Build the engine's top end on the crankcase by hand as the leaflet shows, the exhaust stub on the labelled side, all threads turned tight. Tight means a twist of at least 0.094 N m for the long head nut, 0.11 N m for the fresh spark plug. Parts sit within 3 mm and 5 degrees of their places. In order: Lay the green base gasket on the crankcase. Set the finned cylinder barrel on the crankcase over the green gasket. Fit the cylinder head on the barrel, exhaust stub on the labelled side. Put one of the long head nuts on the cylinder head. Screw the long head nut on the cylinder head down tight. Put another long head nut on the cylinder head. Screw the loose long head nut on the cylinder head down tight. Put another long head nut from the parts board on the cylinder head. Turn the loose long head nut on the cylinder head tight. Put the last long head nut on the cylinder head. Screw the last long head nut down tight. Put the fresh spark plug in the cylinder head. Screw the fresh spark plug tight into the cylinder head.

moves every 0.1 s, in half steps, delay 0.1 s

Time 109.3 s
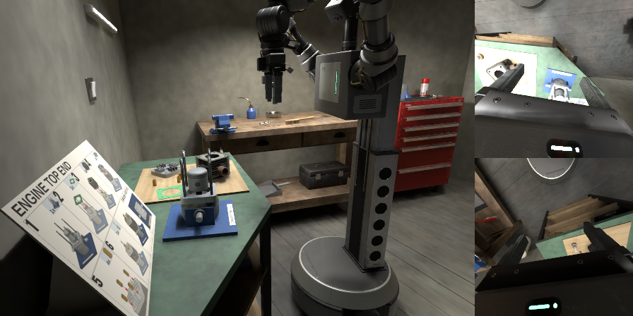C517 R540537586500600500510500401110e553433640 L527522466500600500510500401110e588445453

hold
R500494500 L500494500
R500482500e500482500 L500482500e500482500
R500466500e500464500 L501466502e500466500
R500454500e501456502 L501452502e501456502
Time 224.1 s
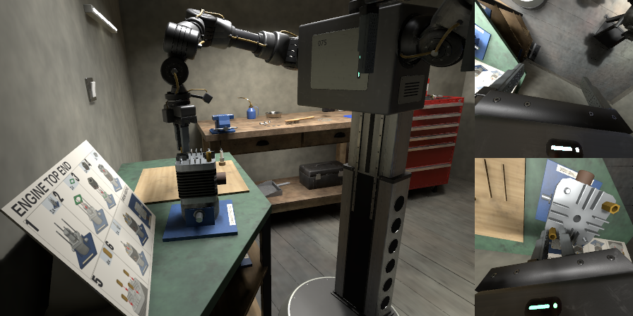C517 R459553446500600500563500423021e470465503 L553502340500600500551500414110e614425353

R500500500500392500500
R500498500500388500500e512472491
R501500502500388500500
R501500502500388500500
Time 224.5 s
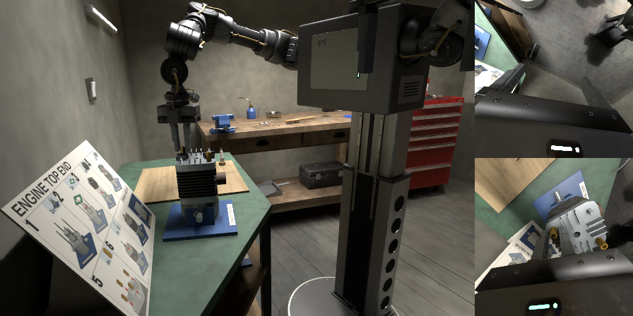C517 R459553446500600500600500491021e472461502 L553502340500600500551500414110e614425353

R501500502500388500500
R500500500500388500500e507488495
R498500501500388500500e502498499
R500498500500388500500e500500500
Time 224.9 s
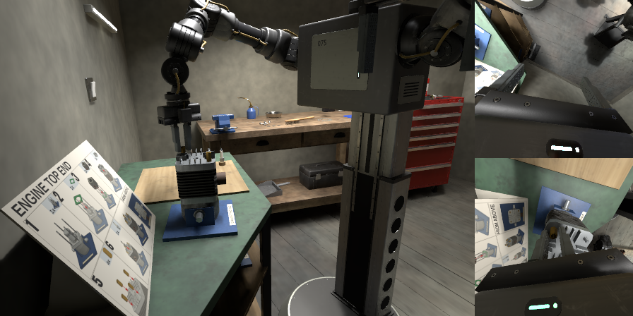C517 R459553446500600500573500568021e473457501 L553502340500600500551500414110e614425353

R500498500500390500500e500500500
R501500497498388501500e498502501
R502500499498388501500
R500500500500388500500e500500500
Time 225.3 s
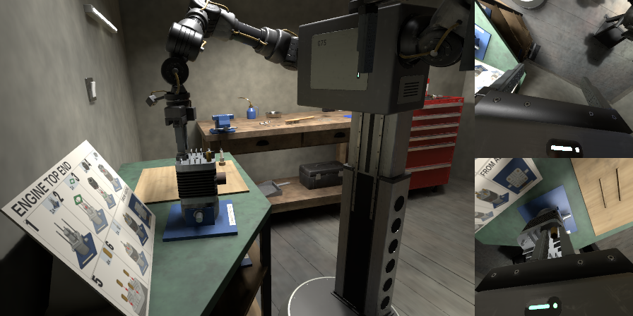C517 R459553446500600500498500600021e473457501 L553502340500600500551500414110e614425353

R500500500500390500500e500502500
R501500502500390500500e499502503
R500500500500388500500e499502503
R500500500500388500500
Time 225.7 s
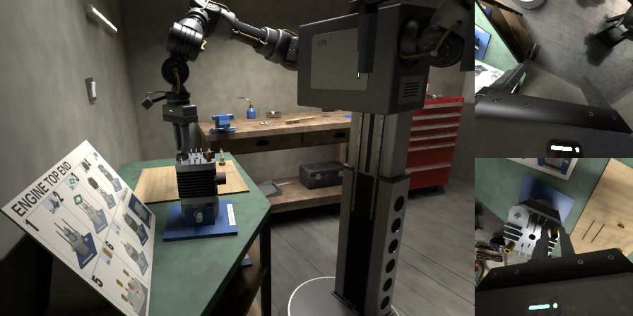C517 R459553446500600500425500566021e473457501 L553502340500600500551500414110e614425353

R500500500500390500500e500500500
R501500502500390500500e497504503
R499500503500390500500e498502505
R500500500500388500500e499502503
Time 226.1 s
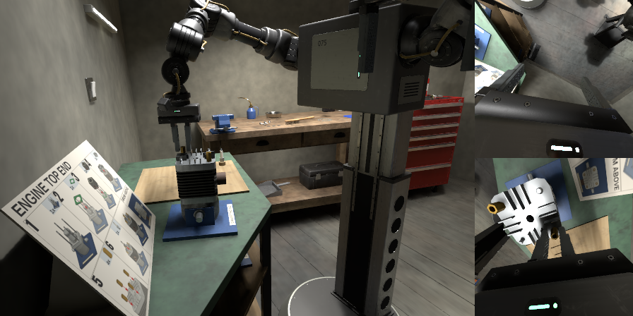C517 R459553446500600500401500488021e473457501 L553502340500600500551500414110e614425353

R500500500500388500500
R500500500500392500500e500500500
R500500500500410500500
R500500500500436500500
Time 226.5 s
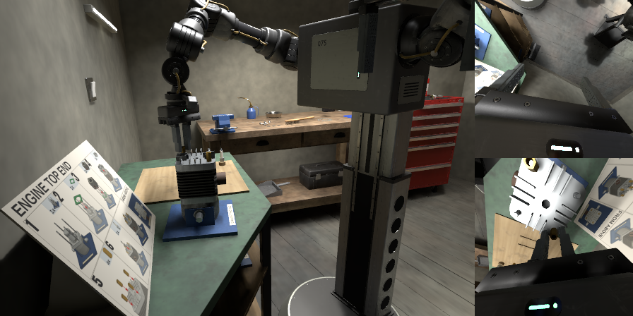C517 R459553446500600500440500420021e474456501 L553502340500600500551500414110e614425353

R500500500500466500500
hold
hold
R501500502500500500479
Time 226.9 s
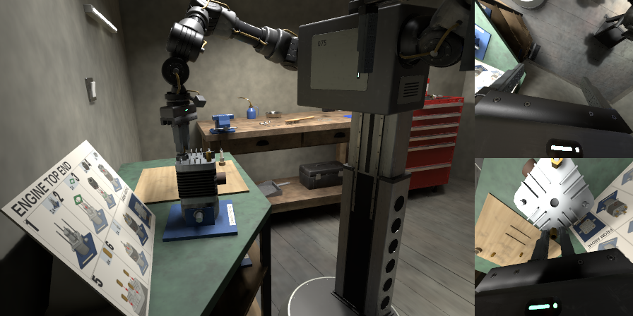C517 R459553446500600500459500409021e474456500 L553502340500600500551500414110e614425353

hold
hold
hold
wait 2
R500498500500546500500
